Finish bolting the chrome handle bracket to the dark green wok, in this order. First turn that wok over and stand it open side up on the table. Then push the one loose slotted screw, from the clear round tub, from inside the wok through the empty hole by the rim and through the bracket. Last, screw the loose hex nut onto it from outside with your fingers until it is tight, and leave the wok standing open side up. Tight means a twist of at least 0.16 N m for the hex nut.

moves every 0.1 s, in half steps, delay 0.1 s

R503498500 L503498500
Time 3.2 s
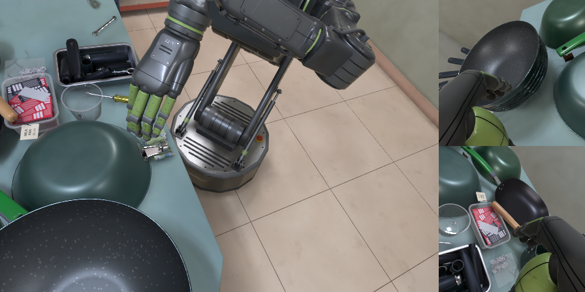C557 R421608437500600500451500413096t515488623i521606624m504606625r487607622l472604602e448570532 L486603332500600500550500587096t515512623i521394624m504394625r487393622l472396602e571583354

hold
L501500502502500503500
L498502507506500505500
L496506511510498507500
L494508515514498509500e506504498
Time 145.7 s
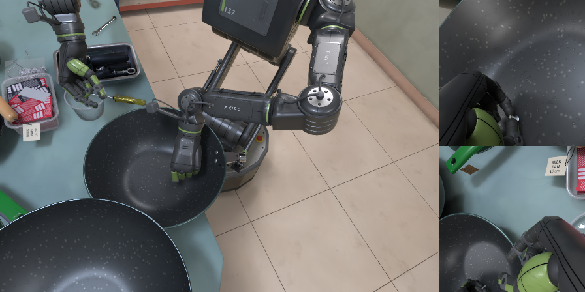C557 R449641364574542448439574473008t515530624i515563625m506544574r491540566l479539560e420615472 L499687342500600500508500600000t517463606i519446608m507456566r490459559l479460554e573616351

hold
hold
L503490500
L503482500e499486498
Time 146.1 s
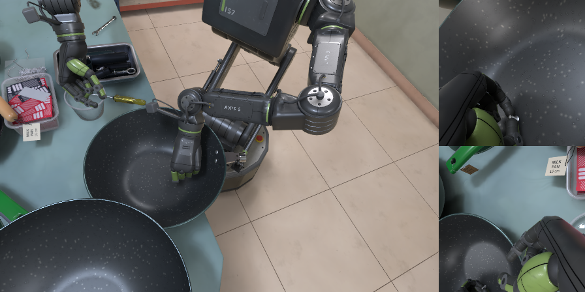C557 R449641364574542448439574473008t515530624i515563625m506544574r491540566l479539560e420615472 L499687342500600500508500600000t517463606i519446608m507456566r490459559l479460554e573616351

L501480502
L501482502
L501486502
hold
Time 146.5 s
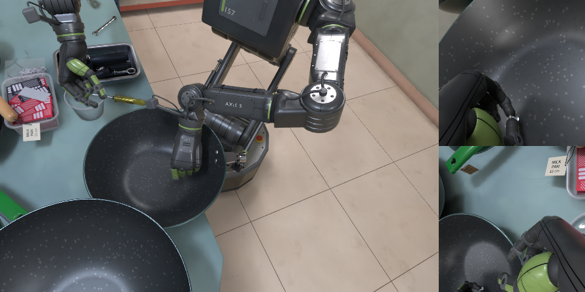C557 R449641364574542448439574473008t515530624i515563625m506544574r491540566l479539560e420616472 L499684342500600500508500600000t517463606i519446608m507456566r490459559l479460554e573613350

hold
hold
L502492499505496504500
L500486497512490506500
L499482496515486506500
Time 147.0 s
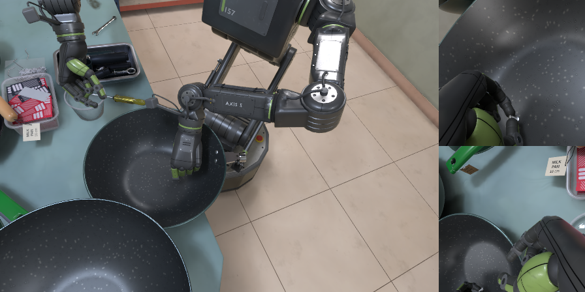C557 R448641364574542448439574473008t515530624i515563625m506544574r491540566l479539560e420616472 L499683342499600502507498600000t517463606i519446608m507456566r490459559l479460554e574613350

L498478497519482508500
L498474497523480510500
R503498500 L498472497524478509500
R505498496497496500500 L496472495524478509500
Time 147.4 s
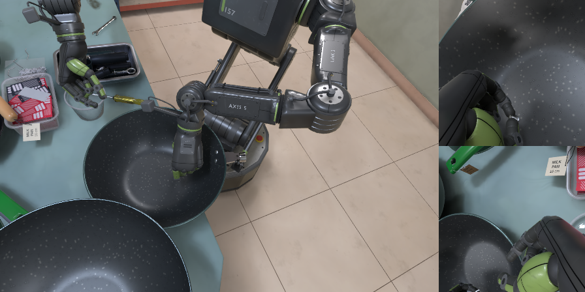C557 R449641364574542448439574473008t515530624i515563625m506544574r491540566l479539560e420616472 L498679342492598516495484599000t517463606i519446608m507456566r490459559l479460554e576612350

R508500491493492498500 L496472495526478511500
R512500489490490497500 L496472495526478511500
R514500485489490498500 L498474497526478511500e509496498
R515500484486488498500 L498474497526478511500
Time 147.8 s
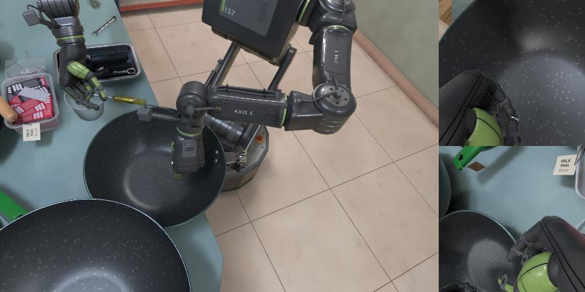C557 R450641363577539450441574467008t515530624i515563625m506544574r491540566l479539560e420617471 L496672342481593532480464591000t517463606i519446608m507456566r490459559l479460554e578612349

R517502482485484496500 L498472497526476511500
R517502480485484496500 L498474497527476510500
R516502478485484496500 L499474496527478510500
R517502480485484496500 L499478498526478511500
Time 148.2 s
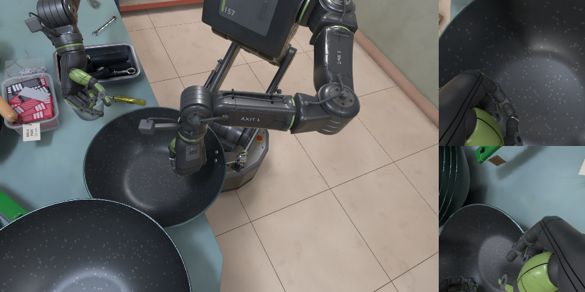C557 R453641359584532455448571453008t515530624i515563625m506544574r491540566l479539560e421621469 L495667342467583546468445577000t517463606i519446608m507456566r490459559l479460554e579612349

R517502480485484496500 L499480498524478512500
R519502478485484496500 L499482498526478511500
R519502478485484496500 L499486498526478511500
R517502480485484496500 L502490499526476511500
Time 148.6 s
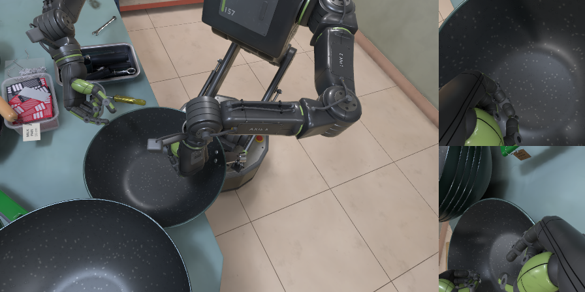C557 R457642354590524463457566438008t515530624i515563625m506544574r491540566l479539560e423626464 L493662341453569554461428558000t517463606i519446608m507456566r490459559l479460554e581614349

R517502480485484496500 L502490499526476511500
R519502478485484496500 L500492500526478511500
R517502480485486496500 L498492501526478511500
R517502480486486495500 L500492500527478512500
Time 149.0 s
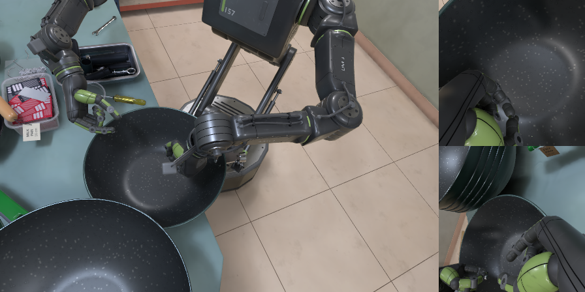C557 R460642349594518472467559426008t515530624i515563625m506544574r491540566l479539560e426631458 L492660341438554557459416535000t517463606i519446608m507456566r490459559l479460554e584618349

R517502480486484495500 L501492502527478512500
R519500478485484496500 L500492503526478511500
R520502480486484498500 L498492501526478511500e517512502
R520502483488486497500 L500492503526476511500
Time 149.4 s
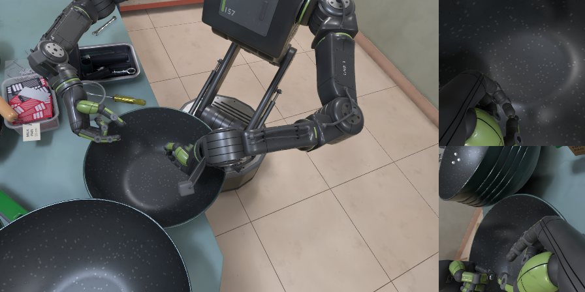C557 R464643345598512482479551416008t515530624i515563625m506544574r491540566l479539560e431635450 L491657341425537554462408510000t517463606i519446608m507456566r490459559l479460554e588622349

R521504484490490497500 L500490503526476511500
R524506489492492499500 L500492503526478511500
R525506494494494499500 L498492504526478511500t502497499r500499499l500500499
R526506495497496500500 L498492504526478511500
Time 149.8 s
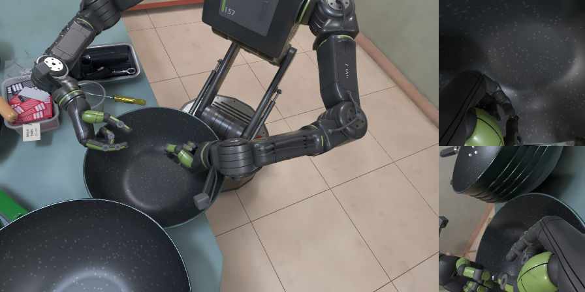C557 R468644341599509490487544411008t515530624i515563625m506544574r491540566l479539560e436638444 L490655341413520545470406485000t517463606i519446608m507456566r490459559l479460554e593626350

R528508497497498500500 L498492504526478511500
R530510500 L498490504526478511500
R528510501 L498490504526478511500
R527508500e503502500 L498492504523480510500
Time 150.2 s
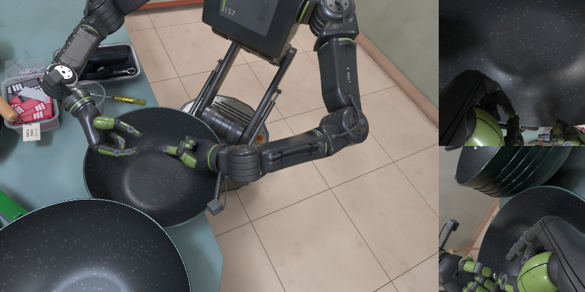C557 R474647340599509492489542410008t515530624i515563625m506544574r491540566l479539560e438640443 L489653341405506532482410462000t518463606i519446608m507456566r490458559l478460553e597631352

R527508500 L498492504519482508500
R524506499 L497494502516486508500
R524508502 L498494504515490506500
R518506501 L500496503508494504500
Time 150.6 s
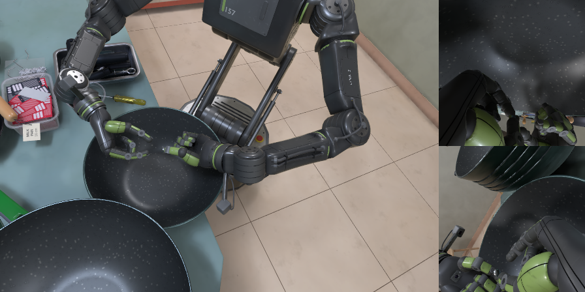C557 R480649340599509492489542410008t515530624i515563625m506544574r491540566l479539560e438641442 L489652341402495519493416446000t518463606i519446608m507456566r490458559l478460553e601635354

R514504502
R508500501
hold
hold
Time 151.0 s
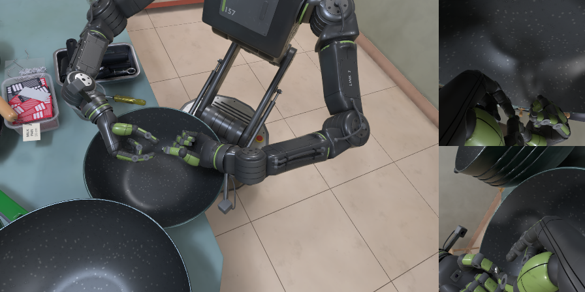C557 R483650339599509492489542410008t515530624i515563625m506544574r491540566l479539560e439643442 L488651341402493516496418443000t518463606i519446608m507456566r490458559l478460553e602636354

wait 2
L500498503
L498498504
hold
L500496503
L500496503
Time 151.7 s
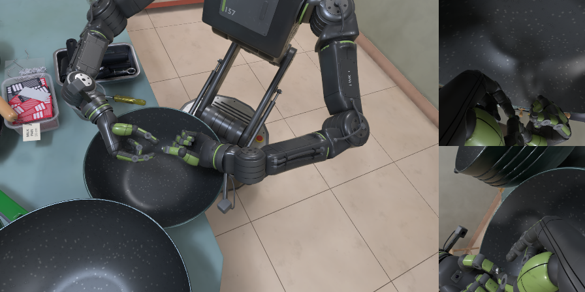C557 R483650339599509492489542410008t515530624i515563625m506544574r491540566l479539560e439643442 L488651341402493516496418443000t518463606i519446608m507456566r490458559l478460553e602636354

hold
R502498503
R507498502
R510496503
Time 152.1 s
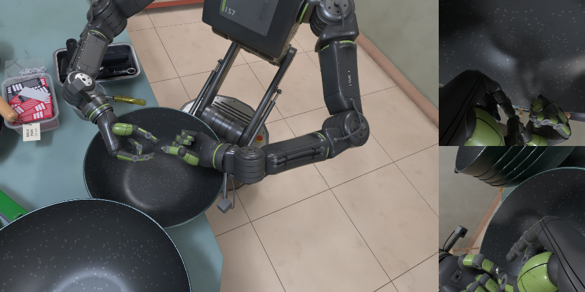C557 R483650339599509492489542410008t515530624i515563625m506544574r491540566l479539560e439643443 L488651341402493516496418443000t518463606i519446608m507456566r490458559l478460553e602636354

R512496503
R515498504
R514498502
R508498501 Lt500498499i501504498
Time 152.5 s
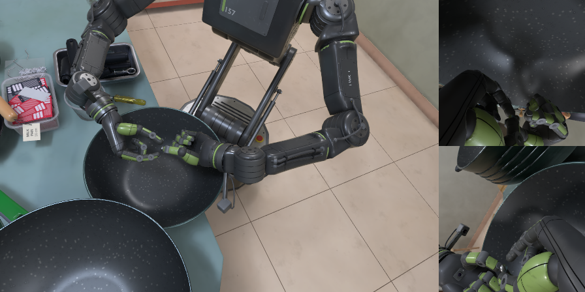C557 R486650340599509492489542410008t515530624i515563625m506544574r491540566l479539560e439643443 L488651341402493516496418443000t518463606i519446608m507456566r490458559l478460553e602636354

R504498502
hold
hold
hold
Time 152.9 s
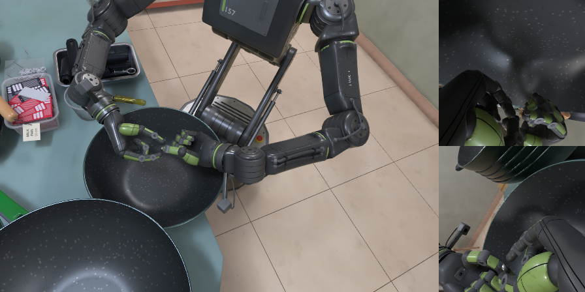C557 R487650340599509492489542410008t515530624i515563625m506544574r491540566l479539560e439643443 L488651341402493516496418443000t518463606i519447608m507456566r490458559l478460553e602636354

R503498500
R506498501
hold
R504498502
hold
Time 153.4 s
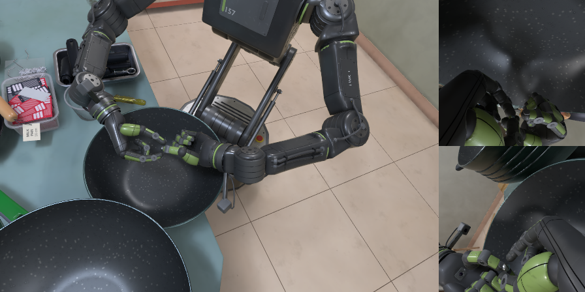C557 R487650339599509492489542410008t515530624i515563625m506544574r491540566l479539560e439643442 L488651341402493516496418443000t518463606i519447608m507456566r490458559l478460553e602636354

hold
hold
Rt500505500i500496500
hold
Rt500505500i500496500
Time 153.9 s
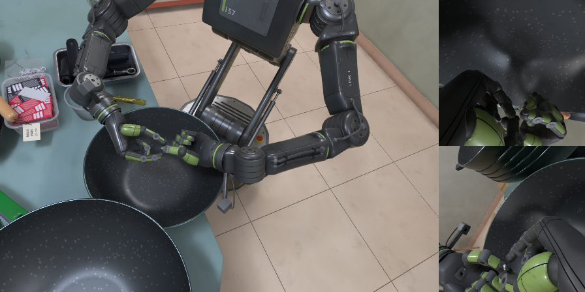C557 R488650339599509492489542410005t515533625i515561625m506544574r491540566l479539560e439643442 L488651341402493516496418443000t518463606i519447608m507456566r490458559l478460553e602636354

Rt500505500i500495500
Rt500500499
Rt501504499i501497499m500500499r500500499l500500499
Rt501505498i501497498m500500497r500500498l500500497
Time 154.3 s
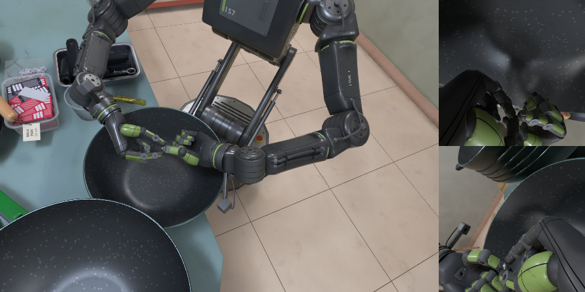C557 R488650339599509492489542410002t515534625i516558626m506544574r491540566l479539560e439643442 L488651341402493516496418443000t518463606i519447607m507456566r490458559l478460553e602636354

Rt501508498i501496498r500500497
Rt500507499m500500497r500500497l501500497
Rt500506499m500500497l500501498
Rr499501498
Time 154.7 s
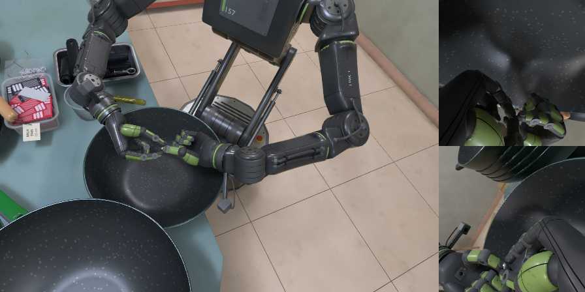C557 R488650339599509492489542410000t515536625i516558625m506544571r491540563l479539556e439643442 L488651341402493516496418443000t518463606i519447607m507456566r490458559l478460553e602636354

hold
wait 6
Rt502506498m500500499r500501499l501500499 Lt500499500i500501500
Lt500499500i500501500
Lt500502500i500498500
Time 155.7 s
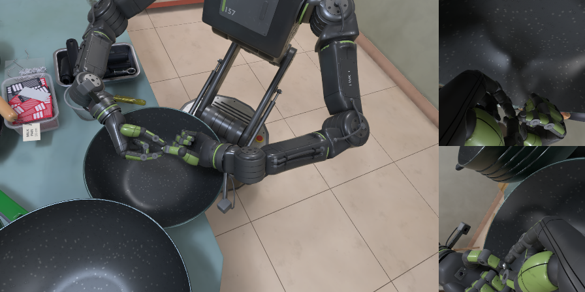C557 R488650339599509492489542410000t515536625i516558625m506544569r490541561l478540555e439643442 L488651341402493516496418443000t518464606i519447608m507456566r490458559l478460553e602636354

Lt500505501i500496499
Lt500511500i499487500m500500502r500500502l500500502
Lt498518500i497478500m500500505r500501504l500501504
Lt499512500i498483500m500500506r500501504
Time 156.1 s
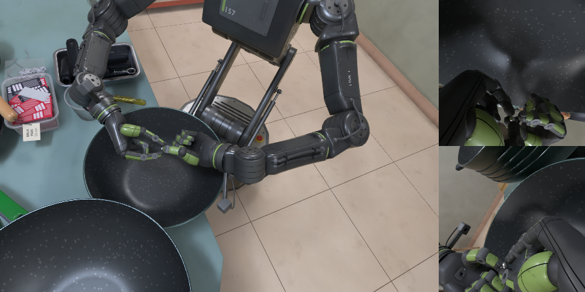C557 R488650339599509492489542410000t516536624i516558625m506544568r490541561l479540555e439643442 L488651341402493516496418443005t518469607i519441607m507456567r490458559l478460554e602636354

Li498492500m499500505r500502503l501501503
Lr500501503l501500502
Lm500500502r500500502
Lm500500501r500500502l500500501
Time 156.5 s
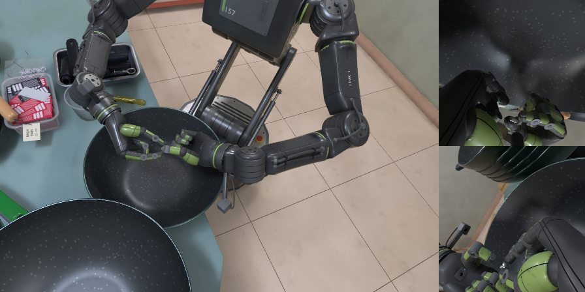C557 R488650339599509492489542410000t516536624i516558625m506544568r490541561l479540555e439643442 L488651341402493516496418443025t517481607i516425608m506457573r490460564l479461558e602636354

Ll500500501
hold
L501498502
hold
L504498502
L508498501
L510498500
L514500499
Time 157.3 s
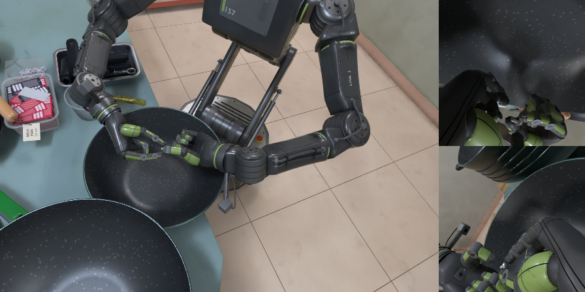C557 R488650339599509492489542410000t516536624i516558625m506544568r490541561l479540555e439643442 L489651341402493516496418443025t517481607i516425608m506457574r490460566l478461560e602636354

L520500500
L517498500
L508498501
hold
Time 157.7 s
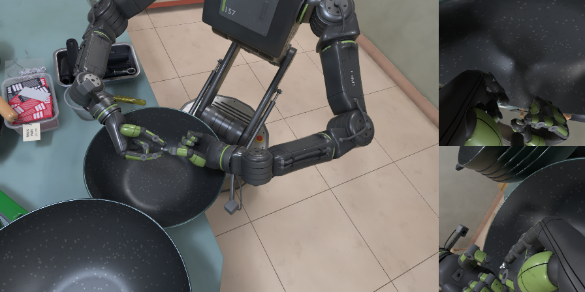C557 R488650339599509492489542410000t516536624i516558625m506544568r490541561l479540555e439643442 L492652340402493516496418443025t517481607i516425608m506457574r490460566l478461560e605636355

hold
hold
L507492500494504495500
L513484498487510492500
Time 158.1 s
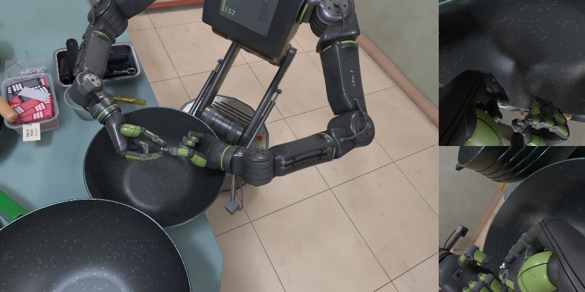C557 R488650339599509492489542410000t516536624i516558625m506544568r490541561l479540555e439643442 L493652340402494517496418443025t517481607i516425608m506457574r490460566l478461560e606636355

L519478496483514490500
L524478495479518488500
L524476495475520486500
Rt500505499 L525474496475522486500
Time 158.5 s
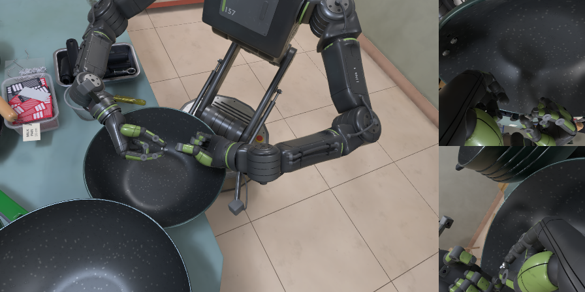C557 R488650339599509492489542410000t516536624i516558625m506544568r490541561l479540555e439643442 L497648339404505528483411457025t517481607i516425608m506457574r490460566l478461560e605631353

L525476496475522486500
R501498502 L526480498474522485500
R507498502500500503500 L527488502474522485500
R511498502496498505500 L528494504474522485500
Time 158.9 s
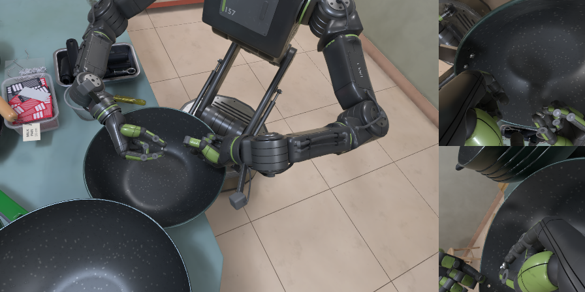C557 R488650339599509492489542410000t515536625i516558625m506544568r490541561l479540555e440643442 L503644339411522541468407480025t517481607i516425608m506457574r490460566l478461560e604623350

R514498502496496508500 L529500506476522485500
R518498501496496511500 L529502506475522486500
R521500502494498512500 L528502507475522486500
R523500500494496512500 L528504507474522485500
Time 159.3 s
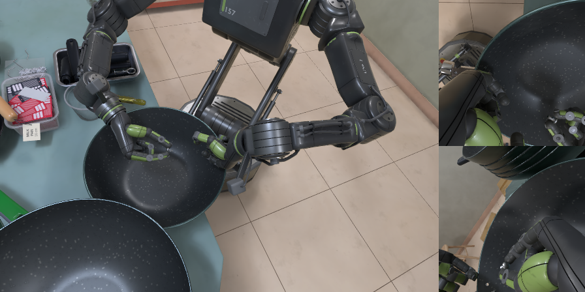C557 R491650339599516494488539409000t515536625i516558625m506544568r490541561l479540555e440642441 L510646340422539549457410505025t517481607i516425608m506457574r490460566l478461560e605618349

R523500500495496514500 L528504507474522485500
R524500502495496514500 L526504508475520486500e506476498
R526500501492496513500 L527502510475520486500
R526500501492496513500 L527502510474522485500
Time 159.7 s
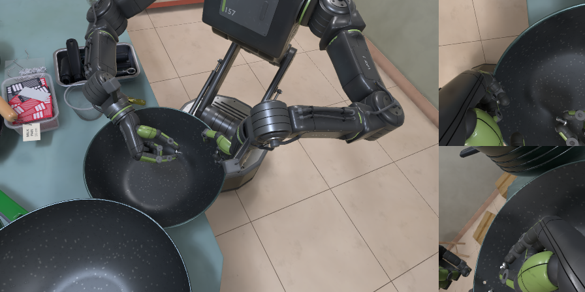C557 R497652339597525496487534407000t515536625i516558625m506544568r490541561l479540555e440641440 L517648341436557551451418529025t517481607i516425608m506457574r490460566l478461560e606614349

R524500502495496514500 L529504508474522485500
R524500502495496514500e500484487 L527504510476522485500
R524500502494496515500 L527504510476522485500
R524500502494494512500 L527504510475522486500
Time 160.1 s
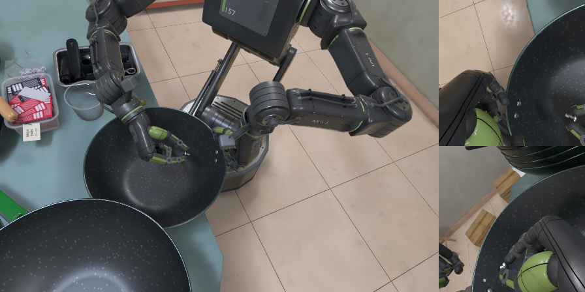C557 R502653339594535497487528405000t515536625i516558625m506544568r490541561l479540555e440639438 L524649342451573548450432553025t517481607i516425608m506457574r490460566l478461560e608610349

R526500501494494512500 L527504510474522485500
R526502501495496514500 L527504510474522485500
R524502502496498511500 L526504511475522486500
R522502503494498509500 L527504512475522486500
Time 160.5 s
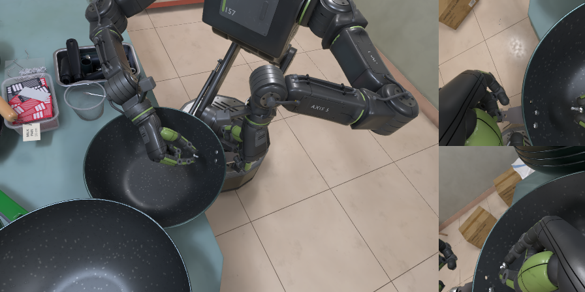C557 R507654339590544499488524404000t515536625i516558625m506544568r490541561l479540555e441637435 L530651343467586539454450573025t517481607i516425608m506457574r490460566l478461560e610608349

R522506503496498508500 L528506511474520485500
R522510503498498504500 L526506511475520486500
R522512503500498503500 L524508512476522485500
R522512503 L521510512476522485500
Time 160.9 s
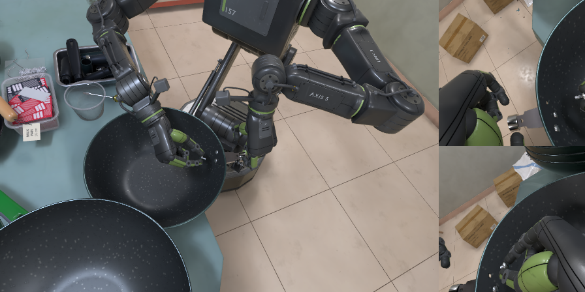C557 R512656339587548500488521403000t515536625i516558625m506544568r490541561l479540555e442636433 L537654344482595525463470588025t517481607i516425608m506457574r490460566l478461560e613607350

R521512504 L517514510478520487500
R518514504 L510518507479518488500
R518512504 L505522506480516490500
R517510502 L499522506483514490500
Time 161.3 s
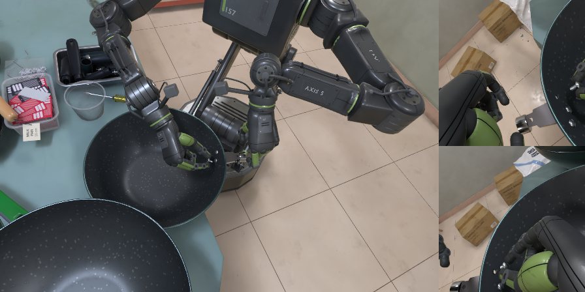C557 R517660339587549500488521403000t515536625i516558625m506544568r490541561l479540555e444638432 L541658345494599510475489596025t517481607i516425608m506457574r490460566l478461560e613607350

R514508502 L499520506486512491500
R510508503 L499516506488510494500
hold
hold
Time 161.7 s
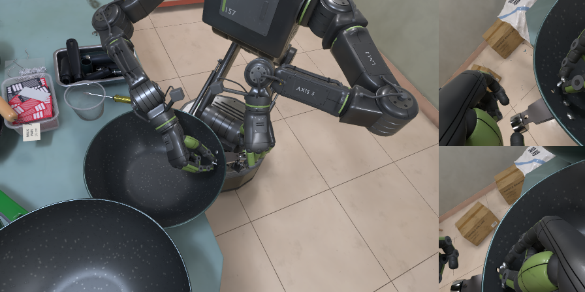C557 R520662339587549500488521403000t515536625i516558625m506544568r490541561l479540555e446639432 L541662345499600500483500599025t517481607i516425608m506457574r490460566l478461560e611609350

R500496503
hold
L500500503
L500504503
L501510504
L502514503e496498501
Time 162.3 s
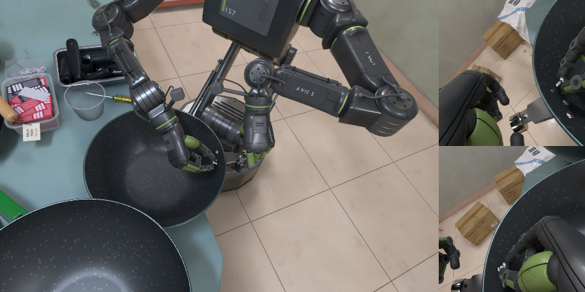C557 R520662339587549500488521403000t515536625i516558625m506544568r490541561l479540555e446639432 L541663346499600500483500599025t517481607i516425608m506457574r490460566l478461560e611610350

Re497494500 L502516503e497500500
L500514503
L500514503
L500510503
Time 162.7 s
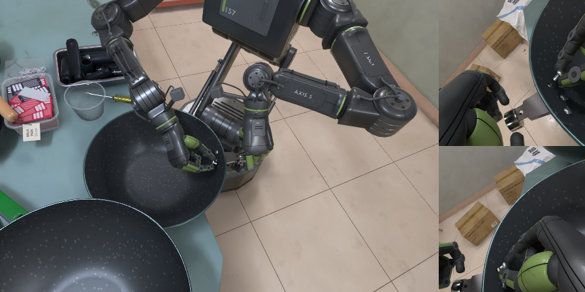C557 R520662339587549500488521403000t515536625i516558625m506544568r490541561l479540555e445638431 L541666346499600500483500599025t517481607i516425608m506457574r490460566l478461560e611610350

L500506503
hold
L500502503m500500501
hold
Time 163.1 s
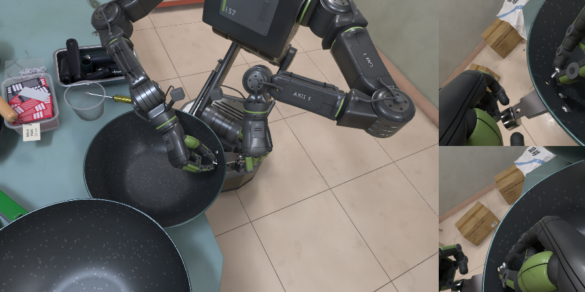C557 R520662339587549500488521403000t515536625i516558625m506544568r490541561l479540555e445639431 L541668346499600500483500599025t517481607i516425608m506457573r490460566l478461560e611611350

Lm500500502
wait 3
Lt500495500i501505500
Lm500500501
Li501505500
Li500505500
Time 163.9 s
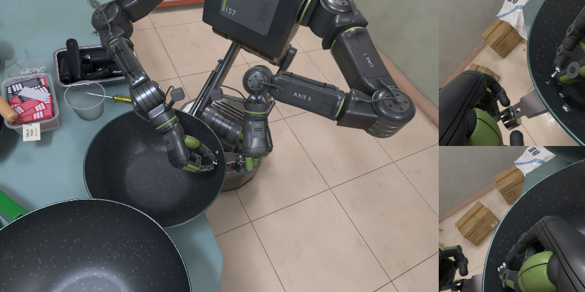C557 R520662339587549500488521403000t515536625i516558625m506544568r490541561l479540555e445639431 L542668346499600500483500599020t517478607i517429608m506457574r490460566l478461560e611611350

Lt500498499i500505500
Lt500498499i500505500
Lt501497500i501505500
Lt500501500i500501500
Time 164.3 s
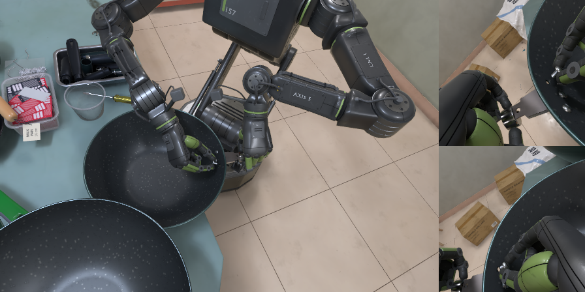C557 R520662339587549500488521403000t515536625i516558625m506544568r490541561l479540555e445639431 L542668346499600500483500599014t517475606i517434608m506457573r490460566l478461560e611611350

Lt500498499i500503498m500499500r500500499l501500499
Lt500495498i501506497m500500497r500500497l501500497
Lt500494498i501506497
Lt500496499i501505498m500500497r500500497l501500497
Lt500498499i501503498m500500497r500500497l501500498
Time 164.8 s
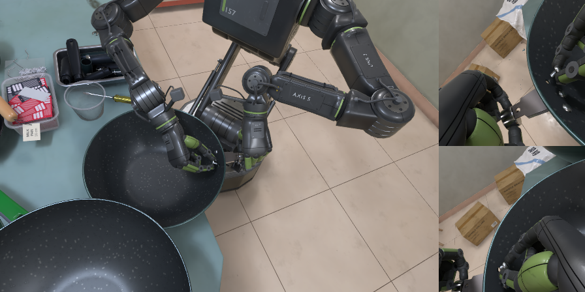C557 R520662339587549500488521403000t515536625i516558625m506544568r490541561l479540555e445639431 L541668346499600500483500599012t517473606i518436607m506457571r490460563l479461557e611612350

Lt500499499i500503499m500500497l500500498
Lm500500497r500500497l500500498
Lm500500497r500499498l500499498
Lm500499498
